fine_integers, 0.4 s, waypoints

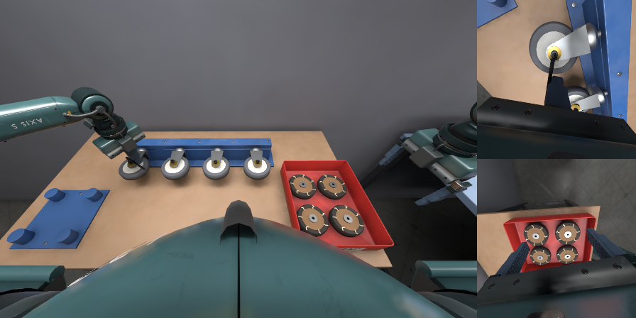R 328 -419 205, 1 0 -100, -99 -16 -1, 109. L 447 339 140, 1 -1 -100, 83 -55 1, 0. Base. Head 0 50. Camera 107 0 549, 64 0 -77, 0 -100 0
32791,-41940,20522,-23908,20270,-18,10890,44686,33887,13957,27592,14802,123,0,0,0,0,10,8713

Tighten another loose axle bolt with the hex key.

32778,-41917,20542,-23908,20270,-28,10890,42359,40864,13876,27569,14844,53,30,1,11,0,32,8708
